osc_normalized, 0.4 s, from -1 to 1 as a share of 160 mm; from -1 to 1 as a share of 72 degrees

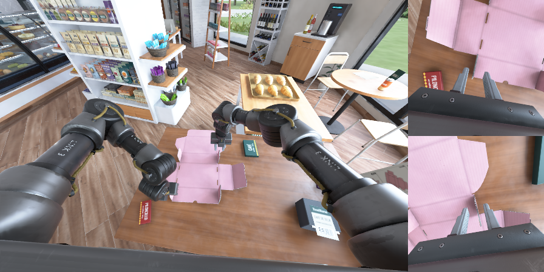R 630 -58 89, 6 0 -100, 1 -100 0, 34. L 370 181 90, 31 0 -95, 0 -100 0, 34. Base. Camera 130 5 734, 68 4 -73, 6 -100 0

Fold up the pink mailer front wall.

[0.000, 0.005, -0.163, 0.000, 0.000, 0.000, 0.46, -0.006, 0.005, -0.168, 0.000, 0.000, 0.000, 0.45, 0.000, 0.000, 0.000]
